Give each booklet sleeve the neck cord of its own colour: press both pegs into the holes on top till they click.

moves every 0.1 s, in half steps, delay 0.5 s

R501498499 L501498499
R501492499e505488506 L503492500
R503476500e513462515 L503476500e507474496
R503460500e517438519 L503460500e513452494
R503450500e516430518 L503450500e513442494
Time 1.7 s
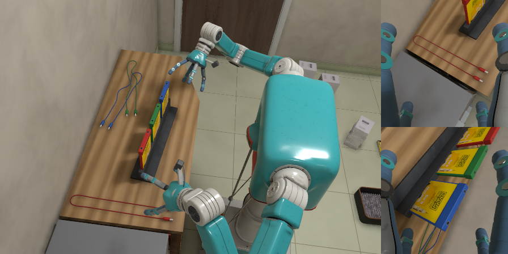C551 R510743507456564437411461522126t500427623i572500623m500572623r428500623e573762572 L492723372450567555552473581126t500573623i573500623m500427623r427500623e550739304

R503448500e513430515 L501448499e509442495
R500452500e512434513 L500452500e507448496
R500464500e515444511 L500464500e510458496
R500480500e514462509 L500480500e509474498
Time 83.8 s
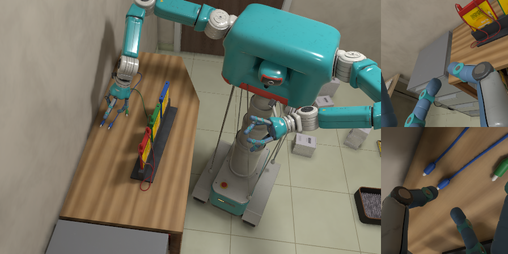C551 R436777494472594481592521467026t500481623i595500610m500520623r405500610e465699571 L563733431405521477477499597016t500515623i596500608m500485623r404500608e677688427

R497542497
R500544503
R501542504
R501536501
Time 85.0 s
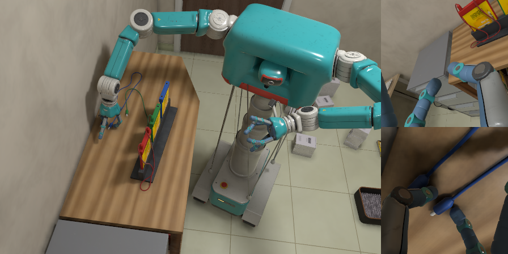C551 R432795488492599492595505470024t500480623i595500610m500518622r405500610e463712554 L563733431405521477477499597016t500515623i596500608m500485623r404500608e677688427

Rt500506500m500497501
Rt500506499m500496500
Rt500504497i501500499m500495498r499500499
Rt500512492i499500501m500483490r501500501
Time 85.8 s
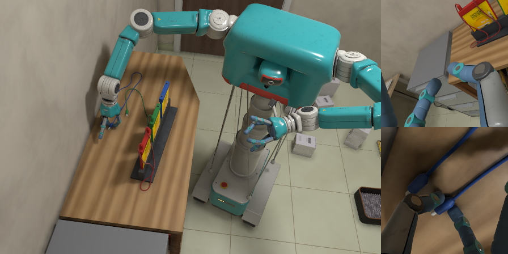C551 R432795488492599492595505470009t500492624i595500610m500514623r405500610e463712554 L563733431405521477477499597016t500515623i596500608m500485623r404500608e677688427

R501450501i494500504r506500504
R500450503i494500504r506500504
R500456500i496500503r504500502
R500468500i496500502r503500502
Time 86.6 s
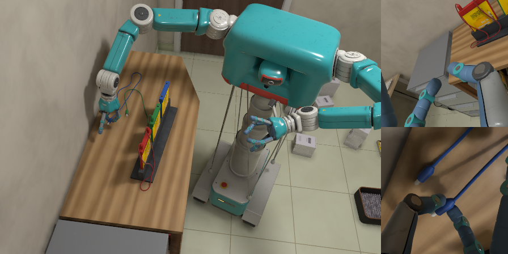C551 R432784488492599493595505470006t500493622i584500618m500513622r417500618e463706556 L563733431405521477477499597016t500515623i596500608m500485623r404500608e677688427

hold
Ri498500501r503500501
R504488496504500502500t500524481m500467473r504500502
R515470487511498506500t500525479i498500501m500466471r504500502
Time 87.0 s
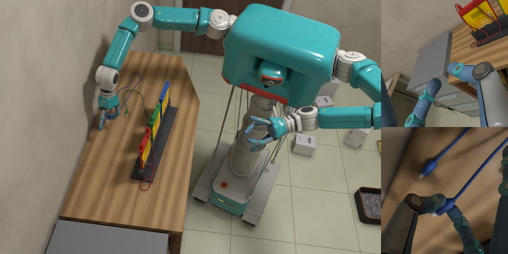C551 R432782489492599493595505470006t500493622i582500619m500513622r419500620e463705557 L563733431405521477477499597016t500515623i596500608m500485623r404500608e677688427

R526448475521496511500m500465471r503500501
R533430465527494516500
R539420460530492519500e518464433
R542414460529490517500
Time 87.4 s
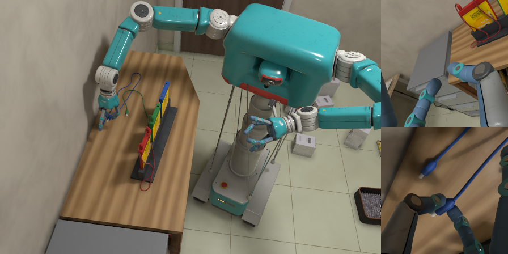C551 R432782489492599493595506470006t500493622i579500620m500513622r421500620e464705556 L563733431405521477477499597016t500515623i596500608m500485623r404500608e677688427

R542412460527486516500
R543412462526484514500
R545412460523480514500
R549412462523476514500
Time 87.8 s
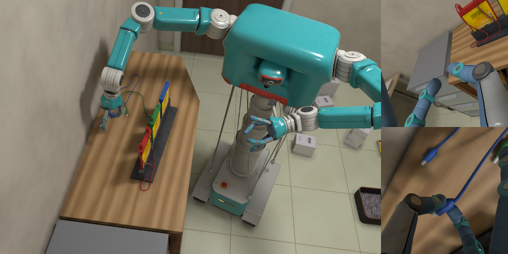C551 R437770483482598509595519475006t500494622i578500621m500513622r425500622e466699545 L563733431405521477477499597016t500515623i596500608m500485623r404500608e677688427

R550416466520474514500e537460454
R551420471518472514500e538456461
R553428475518470514500e540450470
R551438482518468514500e541444477
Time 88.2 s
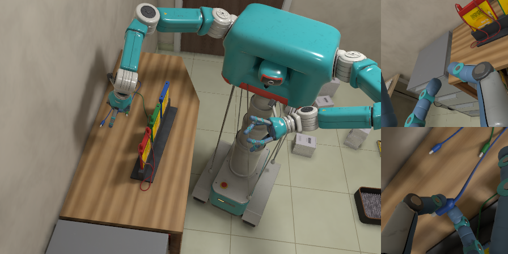C551 R448748473467590527593536494006t500494622i578500621m500513622r425500622e472692532 L563733431405521477477499597016t500515623i596500608m500485623r404500608e677688427

R548446487516468512500e541442485
R547456493513468512500e539446492
R544464498515468514500e530458498
R544472504515470514500e527464500
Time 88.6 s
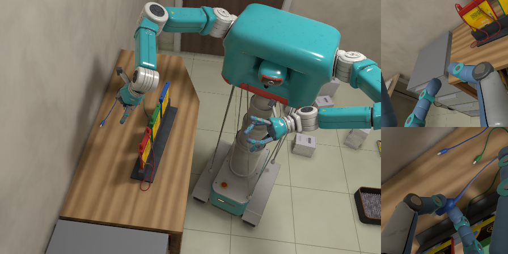C551 R457732467453583531588545516006t500494622i578500621m500513622r425500622e480682523 L563733431405521477477499597016t500515623i596500608m500485623r404500608e677688427

R542480508515470514500t500524481i499500500m500465470e528462502
R539486514518470514500e522470504
R536490516519472515500
R533496519519474515500i498500501
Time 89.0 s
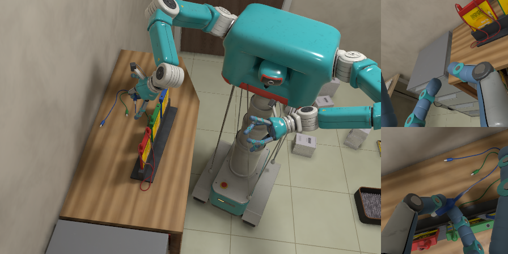C551 R467721464437573527576550542006t500494622i578500621m500513622r425500622e489671521 L563733431405521477477499597016t500515623i596500608m500485623r404500608e677688427

R530500522520474517500
R528504523520474517500e523478499
R525506526523476517500e533472495
R525508528524478519500e529482493
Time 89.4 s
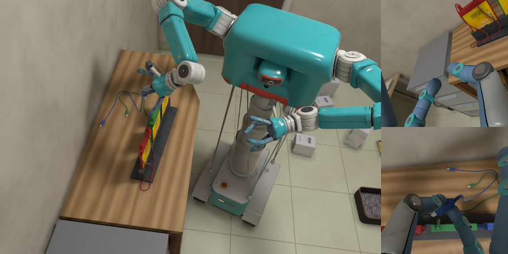C551 R477717466423560519555550566006t500494622i577500621m500513622r425500622e493664522 L563733431405521477477499597016t500515623i596500608m500485623r404500608e677688427

R521510530526480517500e519492491
R515512529526480517500
R515512529527482516500
R514512531527482516500
